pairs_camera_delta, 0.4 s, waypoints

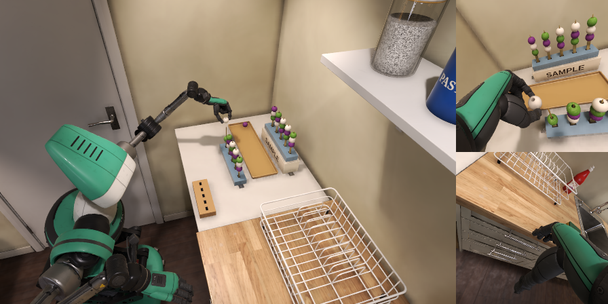R -175 425 863, 0 74 67, 100 -5 7, 96, tips 15 -12 123, 21 106 124, 4 106 125, -13 107 122, -28 104 102. L -13 -162 1416, 28 85 45, -85 43 -29, 13, tips 15 -28 124, 15 -68 125, 6 -44 67, -10 -41 60, -21 -40 54. Base. Camera 988, 0 -74 -67

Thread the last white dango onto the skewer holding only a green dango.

R: position x=+0 y=+0 z=+0 | L: position x=+3 y=+18 z=-13 rotation rx=-0.5 ry=+0.0 rz=+0.1 grip=-13 thumb thumb_x=+0 thumb_y=-4 thumb_z=-1 index index_x=+0 index_y=+4 index_z=-1 middle middle_x=+0 middle_y=+0 middle_z=+1 ring ring_x=+0 ring_y=+0 ring_z=+0 little little_x=+0 little_y=+0 little_z=+0 | base forward=+0 left=+0 turn_left=+0.0
